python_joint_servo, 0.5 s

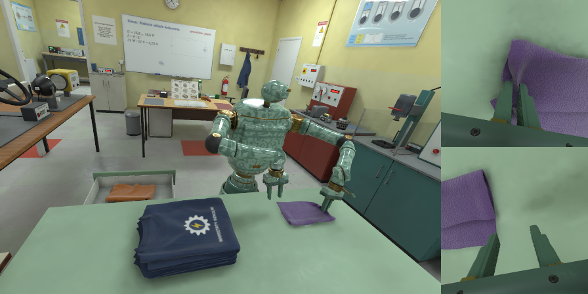R joints 97 29 -92 105 -127 92 49, 500 -68 878, 11 14 -98, 0 -99 -14, 45. L joints 94 49 -101 97 -114 69 30, 547 224 803, 14 -22 -97, 1 -97 23, 8. Torso joints 247. Base. Camera 1165 -594 1459, -87 28 -41, 25 96 13
right.servo_j([1.698, 0.512, -1.608, 1.833, -2.211, 1.612, 0.859])
right.gripper.move(0.045)
left.servo_j([1.638, 0.861, -1.763, 1.691, -1.984, 1.206, 0.531])
left.gripper.move(0.008)
torso.move(0.247)
base.move(0.000, 0.000, 0.000)

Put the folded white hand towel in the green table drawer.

left.servo_j([1.659, 0.854, -1.788, 1.701, -2.033, 1.239, 0.551])
left.gripper.move(0.036)
